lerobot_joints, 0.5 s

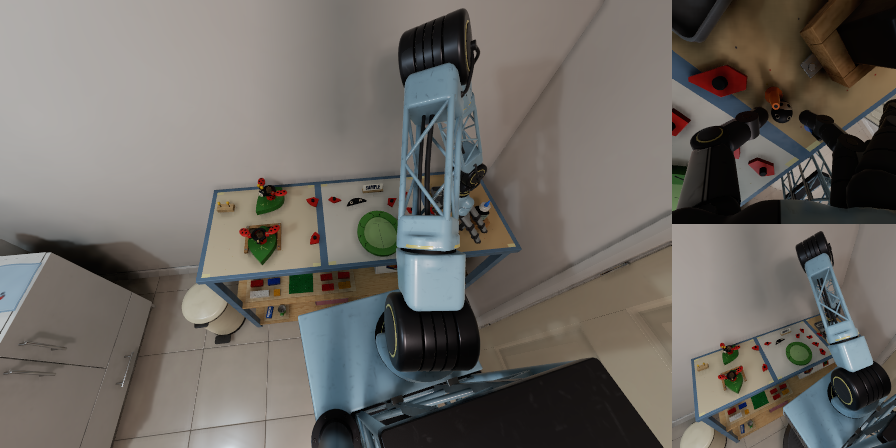R joints 14 53 -35 115 44 28 66, 454 -414 895, -12 -9 -99, -81 -57 15, 42, tips 0 -34 176, 30 125 157, 0 31 178, -30 124 157. Torso joints 634. Camera 8 185 1773, 53 -14 -83, -25 -97 0
{"j1.pos": 13.9, "j2.pos": 52.8, "j3.pos": -35.1, "j4.pos": 115.1, "j5.pos": 44.5, "j6.pos": 27.8, "j7.pos": 66.1, "grip.pos": 28, "thumb_x.pos": 0.0, "thumb_y.pos": -34.0, "thumb_z.pos": 176.0, "index_x.pos": 30.3, "index_y.pos": 124.8, "index_z.pos": 156.7, "middle_x.pos": 0.0, "middle_y.pos": 31.4, "middle_z.pos": 178.0, "ring_x.pos": -30.3, "ring_y.pos": 124.3, "ring_z.pos": 156.7, "t1.pos": 634.1}

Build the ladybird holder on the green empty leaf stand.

{"j1.pos": 14.4, "j2.pos": 53.3, "j3.pos": -34.4, "j4.pos": 115.0, "j5.pos": 44.9, "j6.pos": 27.1, "j7.pos": 65.7, "grip.pos": 22, "thumb_x.pos": 0.0, "thumb_y.pos": -27.8, "thumb_z.pos": 176.0, "index_x.pos": 30.3, "index_y.pos": 124.9, "index_z.pos": 156.6, "middle_x.pos": 0.0, "middle_y.pos": 26.4, "middle_z.pos": 178.0, "ring_x.pos": -30.3, "ring_y.pos": 124.4, "ring_z.pos": 156.6, "t1.pos": 634.1}
